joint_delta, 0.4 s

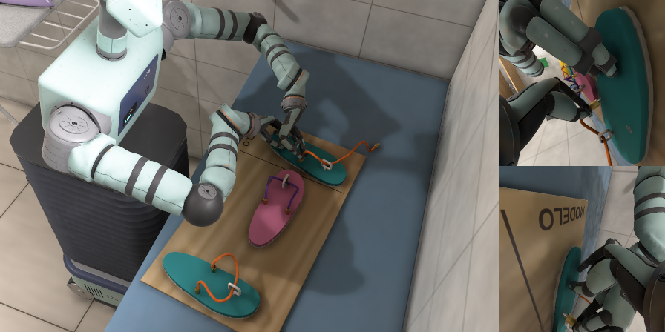R joints 90 22 -83 110 36 -75 39, 477 142 831, 77 -1 -64, 1 100 0, 12, tips 12 21 104, 13 55 105, 6 36 61. L joints 48 59 -36 114 102 -43 -84, 540 95 858, 75 -39 -54, 46 89 0, 0, tips 13 -33 105, 13 -46 106, 6 -38 53. Torso joints 152. Base. Camera 683 -774 1874, -20 60 -78, 94 35 3

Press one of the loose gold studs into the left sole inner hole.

R500499499497502502499502t501499500i500502500m500500499 L532519476513487474595500t502477490i504523489m500500500 B500500500
